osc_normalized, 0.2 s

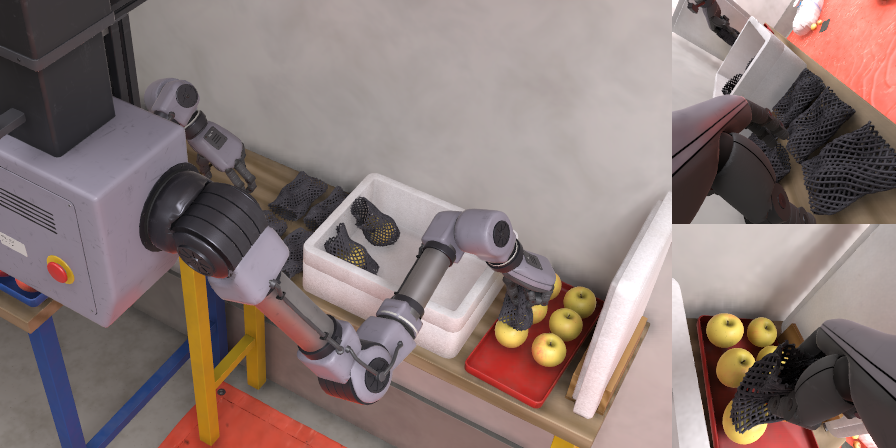R 521 -515 123, 0 0 -100, 67 -74 0, 4, tips 15 37 125, 21 55 126, 5 56 125, -11 40 64, -27 38 58. L 500 130 102, 26 0 -97, 0 100 0, 82, tips 15 2 124, 25 -95 125, 5 -95 125, -11 -40 66, -27 -37 59. Base. Camera -650 -794 1376, 63 36 -69, 53 -85 3

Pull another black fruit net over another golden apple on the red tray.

[-0.004, 0.001, -0.080, 0.000, 0.000, 0.000, 0.97, 0.000, 0.000, 0.000, 0.000, 0.000, 0.000, 0.000, 0.000, 0.000, 0.000, 0.000, 0.000, 0.000, 0.000, 0.000, 0.000, 0.000, 0.000, 0.000, 0.000, 0.000, -0.70, 0.000, 0.000, 0.000, 0.000, 0.000, 0.000, 0.000, 0.000, 0.000, 0.000, 0.000, 0.000, 0.000, 0.000, 0.000, 0.000, 0.000, 0.000]
